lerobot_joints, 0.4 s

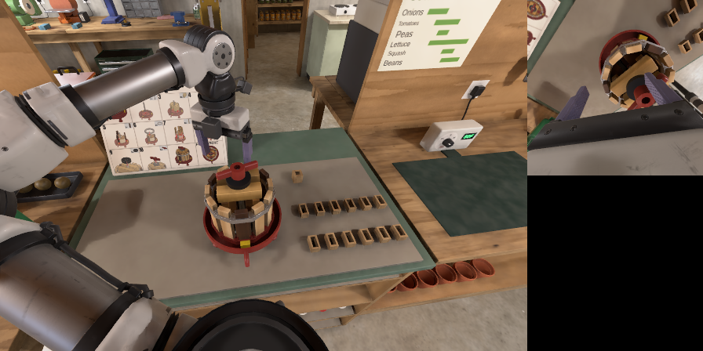R joints -64 112 74 112 64 96 -23, 657 22 1128, 0 0 -100, -49 -87 0, 100. Torso joints 677. Base. Camera 250 -11 1469, 69 -10 -72, -14 -99 0
{"j1.pos": -64.4, "j2.pos": 111.7, "j3.pos": 73.8, "j4.pos": 112.1, "j5.pos": 63.8, "j6.pos": 95.9, "j7.pos": -22.9, "grip.pos": 91, "t1.pos": 676.8, "forward.pos": 0.0, "left.pos": 0.0, "turn_left.pos": 0.0}

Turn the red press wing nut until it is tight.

{"j1.pos": -77.2, "j2.pos": 112.2, "j3.pos": 68.3, "j4.pos": 124.0, "j5.pos": 59.6, "j6.pos": 94.4, "j7.pos": -38.2, "grip.pos": 91, "t1.pos": 676.6, "forward.pos": 0.1, "left.pos": 0.0, "turn_left.pos": 0.0}
